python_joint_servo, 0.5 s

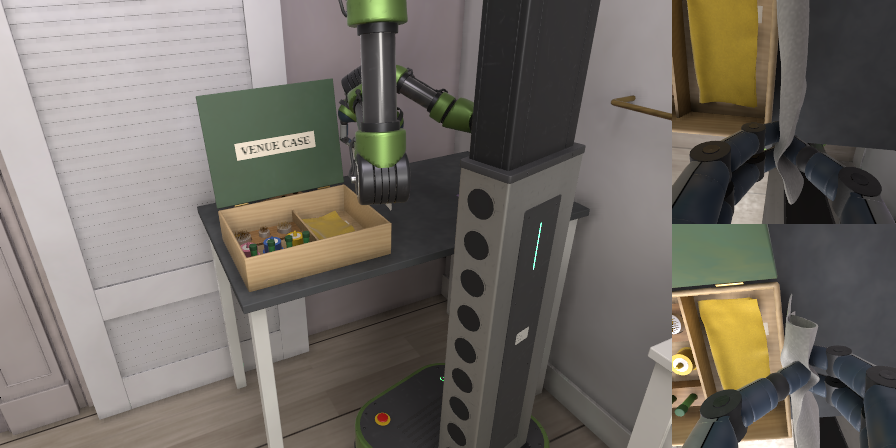R joints -27 0 117 29 -88 135, 424 7 230, 3 -1 -100, -22 -98 1, 0, tips 0 11 138, 12 21 145, -12 20 145. L joints -33 -20 135 37 -96 120, 265 24 231, 1 -1 -100, -21 -98 0, 0, tips 0 5 146, 12 -5 147, -12 -5 148. Torso joints 768. Base. Camera -668 861 715, 72 -51 -46, -60 -80 -4
right.servo_j([-0.467, -0.004, 2.038, 0.499, -1.537, 2.355])
right.gripper.move(0.000)
right.move_thumb(0.000, 0.011, 0.138)
right.move_index(0.012, 0.021, 0.145)
right.move_middle(-0.012, 0.020, 0.145)
left.servo_j([-0.571, -0.350, 2.355, 0.649, -1.679, 2.103])
left.gripper.move(0.000)
left.move_thumb(0.000, 0.005, 0.146)
left.move_index(0.012, -0.005, 0.147)
left.move_middle(-0.012, -0.005, 0.148)
torso.move(0.768)
base.move(0.000, 0.000, 0.000)

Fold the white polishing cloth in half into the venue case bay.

right.servo_j([-0.555, 0.036, 1.942, 0.448, -1.434, 2.386])
right.move_thumb(0.000, 0.024, 0.127)
right.move_index(0.012, 0.002, 0.138)
right.move_middle(-0.012, 0.001, 0.138)
left.servo_j([-0.412, -0.396, 2.338, 0.688, -1.724, 1.948])
left.move_thumb(0.000, -0.027, 0.124)
left.move_index(0.012, 0.019, 0.132)
left.move_middle(-0.012, 0.022, 0.131)
